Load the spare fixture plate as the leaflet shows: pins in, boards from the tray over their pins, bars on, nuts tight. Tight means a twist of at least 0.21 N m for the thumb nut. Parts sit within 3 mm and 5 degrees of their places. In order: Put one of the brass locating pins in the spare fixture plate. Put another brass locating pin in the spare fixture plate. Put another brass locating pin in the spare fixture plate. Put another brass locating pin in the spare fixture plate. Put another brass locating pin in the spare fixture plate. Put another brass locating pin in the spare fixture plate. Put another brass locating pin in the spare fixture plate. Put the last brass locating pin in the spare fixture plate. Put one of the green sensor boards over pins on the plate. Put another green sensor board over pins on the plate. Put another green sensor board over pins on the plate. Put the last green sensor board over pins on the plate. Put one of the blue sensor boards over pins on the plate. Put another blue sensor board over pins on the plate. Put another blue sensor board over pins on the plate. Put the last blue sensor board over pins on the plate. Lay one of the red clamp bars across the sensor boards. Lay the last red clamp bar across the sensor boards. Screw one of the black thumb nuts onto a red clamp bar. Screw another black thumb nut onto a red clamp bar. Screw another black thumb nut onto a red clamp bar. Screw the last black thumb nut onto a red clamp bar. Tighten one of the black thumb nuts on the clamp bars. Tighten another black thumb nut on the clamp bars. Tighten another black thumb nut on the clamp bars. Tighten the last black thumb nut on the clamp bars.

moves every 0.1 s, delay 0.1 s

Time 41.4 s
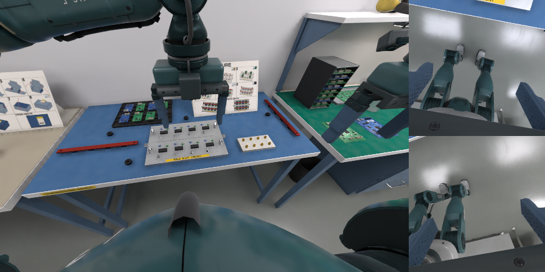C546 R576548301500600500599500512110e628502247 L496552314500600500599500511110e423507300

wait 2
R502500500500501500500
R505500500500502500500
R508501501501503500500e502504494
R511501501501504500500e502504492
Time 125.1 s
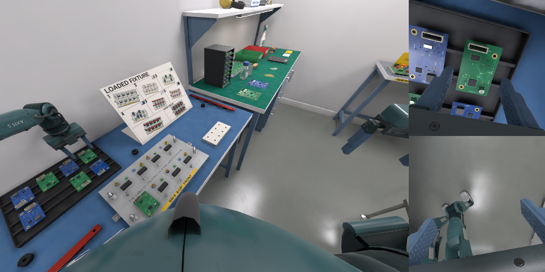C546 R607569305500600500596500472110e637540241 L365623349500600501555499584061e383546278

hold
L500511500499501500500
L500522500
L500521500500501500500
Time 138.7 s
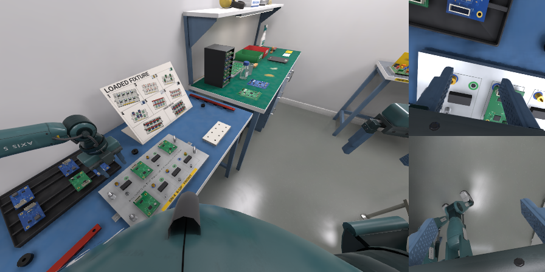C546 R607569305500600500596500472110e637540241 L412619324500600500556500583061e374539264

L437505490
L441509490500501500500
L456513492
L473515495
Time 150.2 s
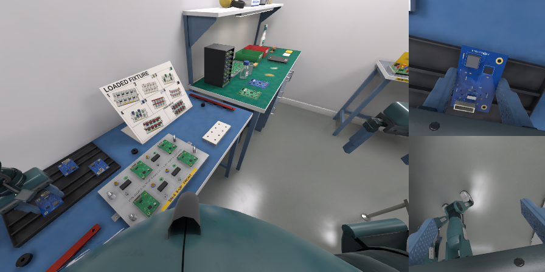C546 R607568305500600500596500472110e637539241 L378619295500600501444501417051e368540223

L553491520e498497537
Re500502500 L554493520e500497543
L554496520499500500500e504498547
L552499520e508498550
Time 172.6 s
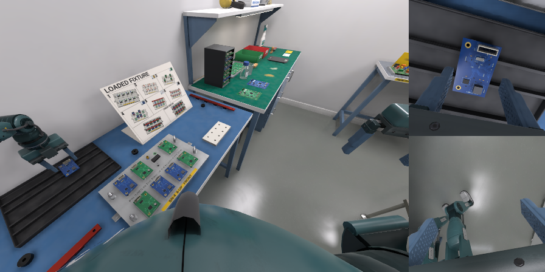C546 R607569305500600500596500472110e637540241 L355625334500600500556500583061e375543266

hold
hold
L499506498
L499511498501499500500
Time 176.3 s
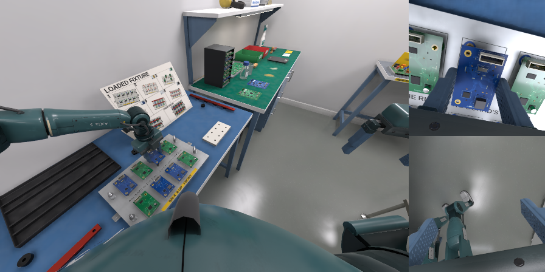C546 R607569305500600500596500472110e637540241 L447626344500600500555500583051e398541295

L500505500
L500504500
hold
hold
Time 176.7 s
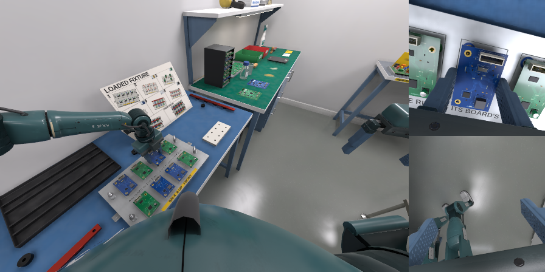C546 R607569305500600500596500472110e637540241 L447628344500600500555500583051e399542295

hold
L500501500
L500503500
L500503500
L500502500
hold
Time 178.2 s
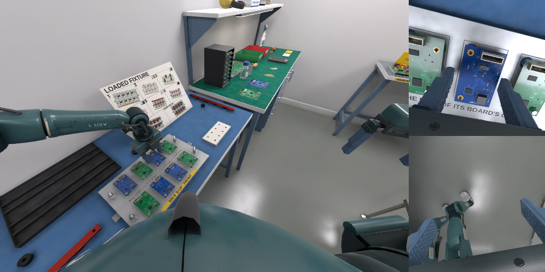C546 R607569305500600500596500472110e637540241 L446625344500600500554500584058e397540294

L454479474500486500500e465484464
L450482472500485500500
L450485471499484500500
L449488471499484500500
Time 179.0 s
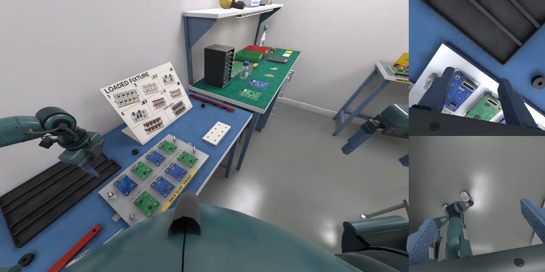C546 R607569305500600500596500472110e637540241 L405611320500600500512500599058e371535256

L462503478499488500500
L474507486499492501500
L487506493
L496502498500499500500
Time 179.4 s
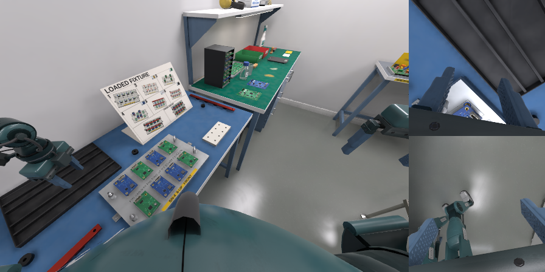C546 R607569305500600500596500472110e637540241 L388611311500600500493500600058e368538240

hold
hold
B501499502
B502496509
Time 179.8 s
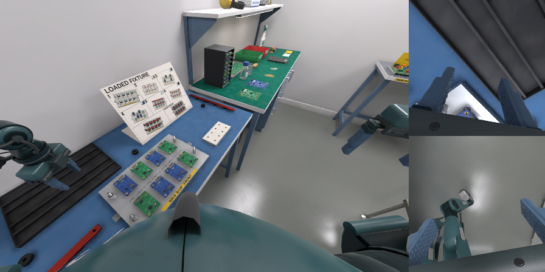C546 R607569305500600500596500472110e637540241 L387612310500600500492500600058e368538240

B505492520
B507488531
B510485540
B512482548
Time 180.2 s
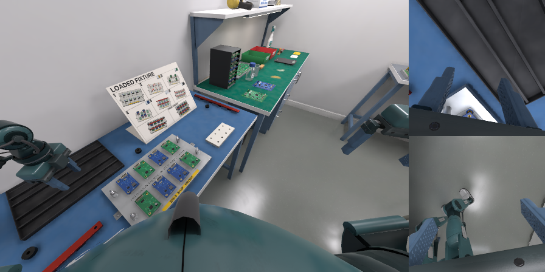C546 R607569305500600500596500472110e637540241 L387612310500600500492500600058e368538240

B514479557
B516476563
B518474569
B519473573
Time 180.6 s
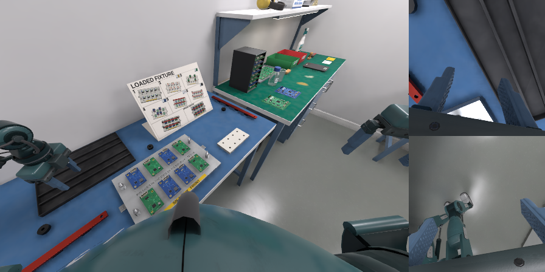C546 R607569305500600500596500472110e638540245 L387612310500600500492500600058e369538237

B520472577
B520471578
B520471579
B520471577
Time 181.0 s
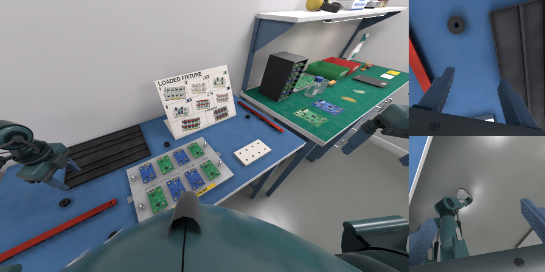C546 R607569305500600500596500472110e637540241 L387612310500600500492500600058e368538240

B519472575
B518474570
B517476565
B515478559
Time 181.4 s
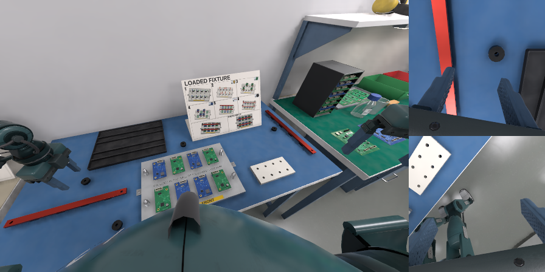C546 R607569305500600500596500472110e636540241 L387612310500600500492500600058e368538239

B513481551
B510484543
B508487534
B506491524
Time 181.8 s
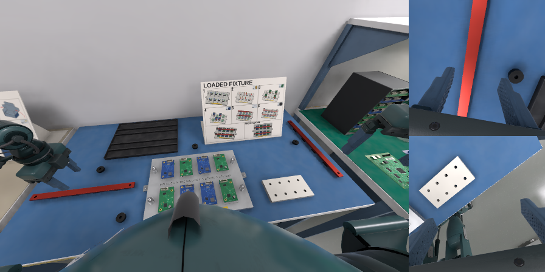C546 R607569305500600500596500472110e637540241 L387612310500600500492500600058e368538239

B503495513
hold
hold
hold
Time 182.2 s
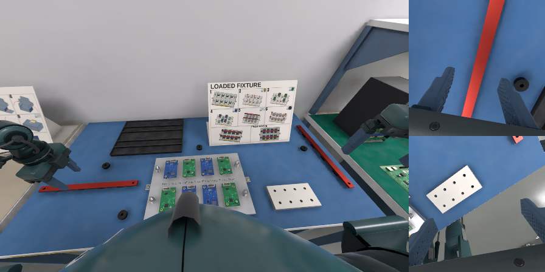C546 R607569305500600500596500472110e637540241 L387612310500600500492500600058e368538239

hold
L505512502500501500500
L510525503
L508530502500501500500
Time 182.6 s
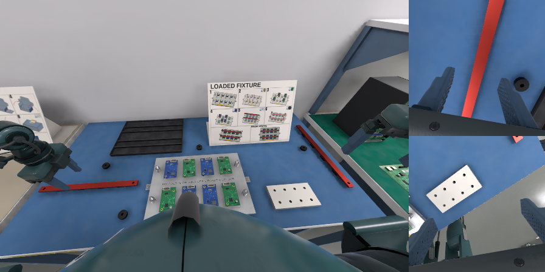C546 R607569305500600500596500472110e637540241 L387612310500600500492500600058e368538241

L504527502500501500500
L502516501
hold
L500500500
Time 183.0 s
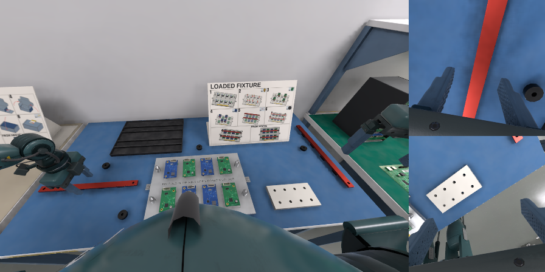C546 R607569305500600500596500472110e637540241 L390625311500600500494500600058e369540246

hold
L500501500500500500478
L501507502500499500500
L503514504
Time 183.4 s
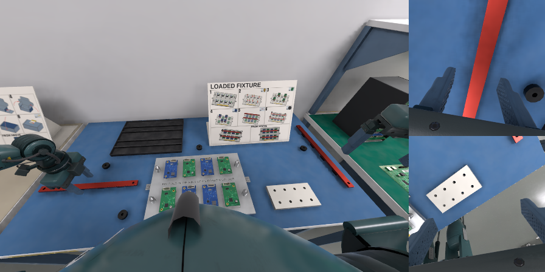C546 R607569305500600500596500472110e637540241 L390625311500600500494500600051e369540246

L502518503
L500517501
L500512500
L500507500
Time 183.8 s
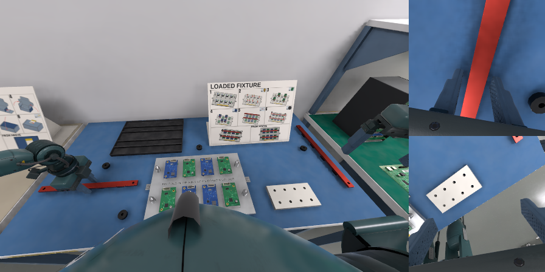C546 R607569305500600500596500472110e637540241 L391632312500600500493500600036e370541250

hold
hold
L500500500500499500464
hold
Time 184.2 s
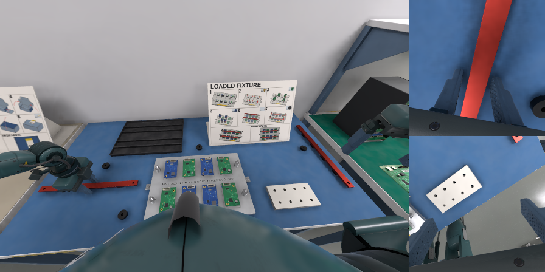C546 R607569305500600500596500472110e637540241 L391634312500600500493500600036e370542250

hold
hold
L501498500
L506489499
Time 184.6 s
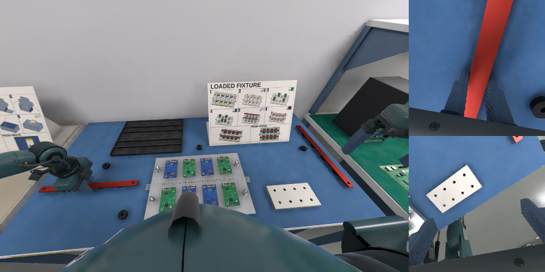C546 R607569305500600500596500472110e637540241 L391634312500600500492500600022e370542250

L514479499
L528477498
L541480496e501494508
L548483495e503494515
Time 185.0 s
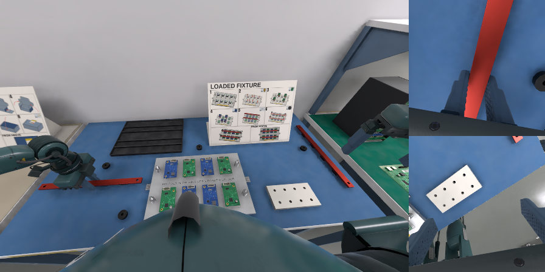C546 R607569305500600500596500472110e637540241 L400626312500600500492500600022e369540249

L549486495e505495520
L550489495500500500500e508497525
L550490495e510498528
L550491494e512498531
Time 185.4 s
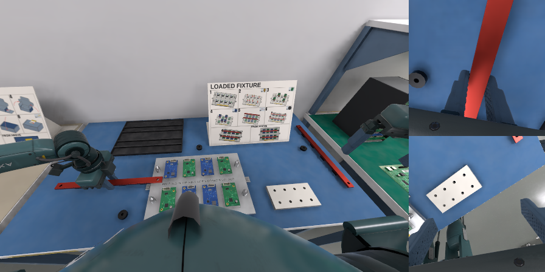C546 R607569305500600500596500472110e637540241 L422620309500600500492500600022e372538258

L550491494e516496534
L550492495
L550493495
L551494495
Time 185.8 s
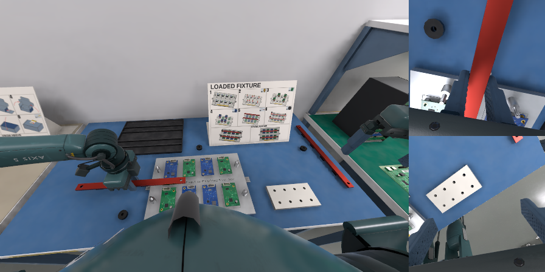C546 R607570305500600500596500472110e637540241 L444617307500600500492500600022e379537273

L551494495
L551495495e538500538
L551496494e541499536
L551496494
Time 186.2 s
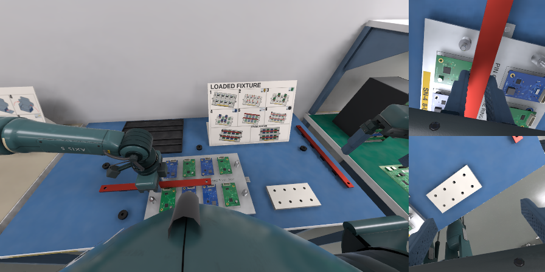C546 R607570305500600500596500472110e637540241 L466615305500600500492500600022e393538291

L550497494
L550499495
L549501495
L539506496
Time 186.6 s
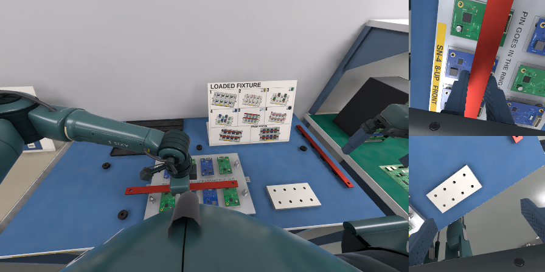C546 R607569305500600500596500472110e637540241 L486614302500600500492500600022e413540304

L527510497
L513507499
hold
hold
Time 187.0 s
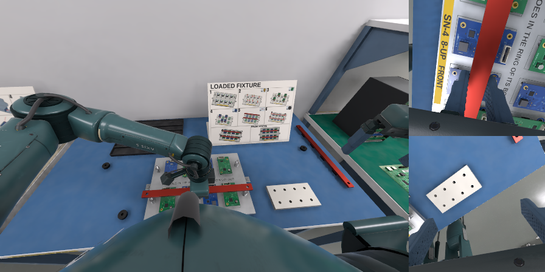C546 R607569305500600500596500472110e637540241 L499617301500600500492500600022e426543308

hold
L501507500
L502513500500499500500
L502513500
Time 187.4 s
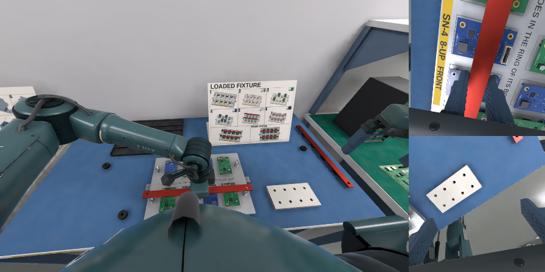C546 R607569305500600500596500472110e637540241 L499619301500600500492500600022e426544308

L501508501
L500506500
L500504500
L500502500
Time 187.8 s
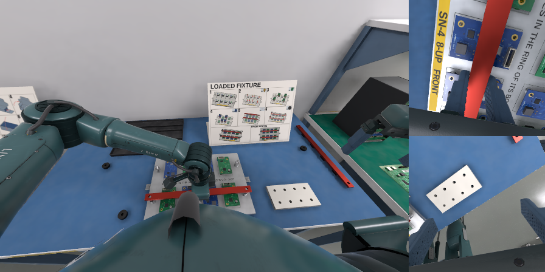C546 R607569305500600500596500472110e637540241 L499623301500600500491500600022e427547308

hold
hold
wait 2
R504498506500510500460 L500502500
R509497514500521500460 L500505500
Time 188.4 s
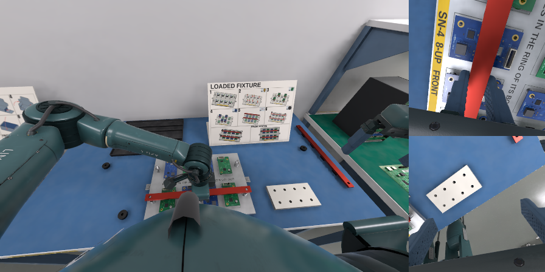C546 R607569305500600500596500472110e637540241 L499623301500600500491500600022e427547308

R515502522500534500460 L500507500
R519509527500543500460 L500506500
R521514530501547499467 L500504500
R521516530501547499500
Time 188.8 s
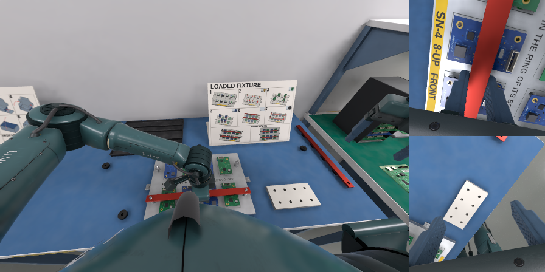C546 R613570313499600500572500431082e637539246 L499626301500600500491500600022e427549308

R520518529501547499500
R520520529501546499500 L500501500500500500515
R520522529501546499500 L500501500500500500510
R520524529501546500500 L500498500
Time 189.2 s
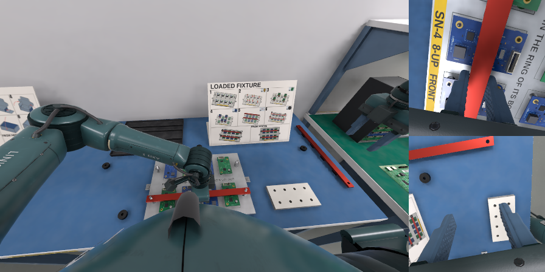C546 R621577325500600500518500402058e636538255 L499627301500600500491500600022e427549308

R520526528501544500500 L500490500
R520528528501543499500 L497480500
R519530527501543499500 L487471500e485479498
R518533526501542499500e495503513 L475466500e472473494
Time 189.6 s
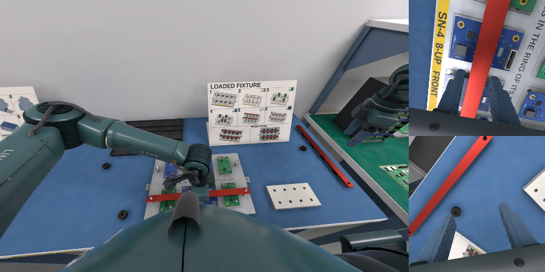C546 R631590339500600499444499417058e634539265 L499622301500600500491500600032e426547308

R517536525501539499500e492503526 L461467500
R516540524501536499500 L450470499
R513545520501531499500 L445475498
R511548515501525499500 L442478497
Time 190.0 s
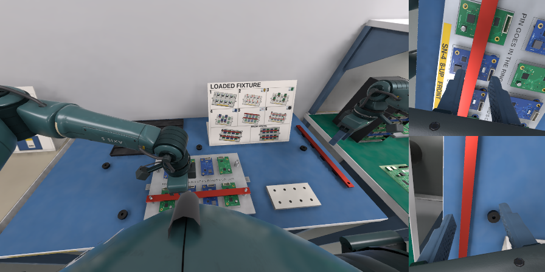C546 R638605350500600499407499464058e630541276 L483608301500600500491500600032e409536302

R507542510501515499500 L441481496
R502531505501506500500 L442483495
R500517501 L441485493e455495442
L441486491e460498436
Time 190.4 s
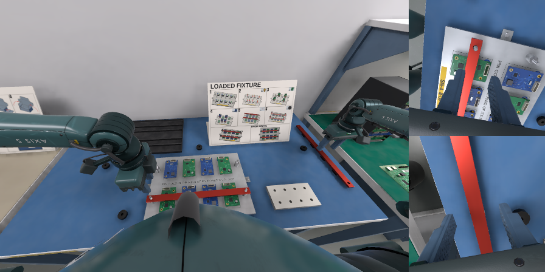C546 R641623355500600500401500489058e625547285 L457599299501600500491500600032e385531281

L440487489e466505431
L441489488e474510430
L440490486
L440491484
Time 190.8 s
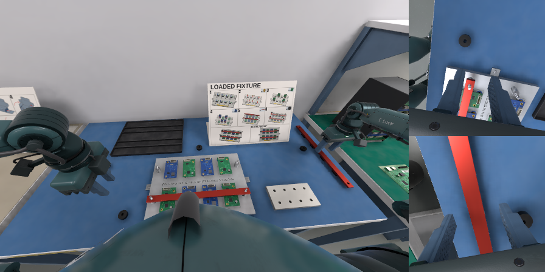C546 R641625355500600500401500489058e625548285 L435594296501600500491500600032e370534251

L440491483
L441493482e504518442
L442495481e508520449
L445498481e510517458
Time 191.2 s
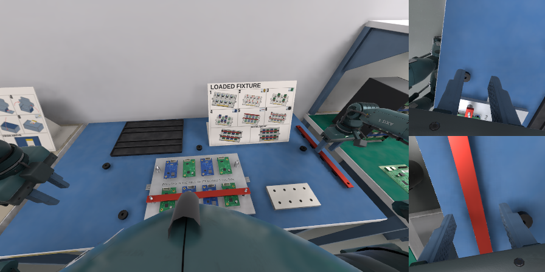C546 R641625355500600500401500489058e625548285 L406589288501600501491499600032e368540222

L455502485e509511470
L468506489
L484505495
L495502498
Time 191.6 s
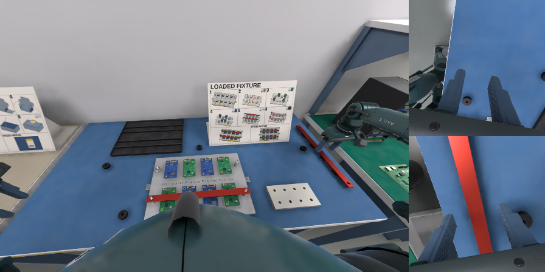C546 R641625355500600500401500489058e625548285 L387590281501600501491499600032e372546208

hold
hold
R500506506500501499478
R501510512
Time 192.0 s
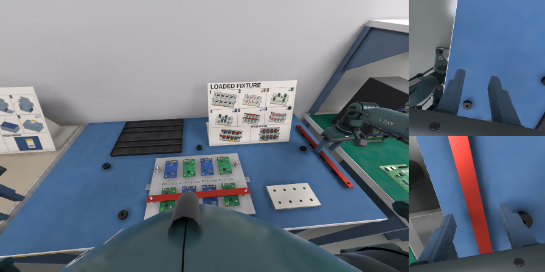C546 R641625355500600500401500489058e625548285 L386590280500600500491500600032e373546207

R501508509499501500500
R500504502
R500508499
R501513500
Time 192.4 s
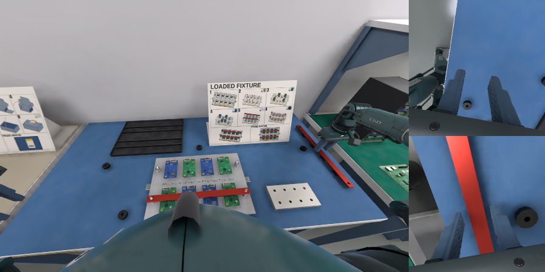C546 R641629358500600499400500490036e622550290 L386590280500600500491500600032e373546207

R500512501
R500507500501500500464
hold
R500500500500500500500
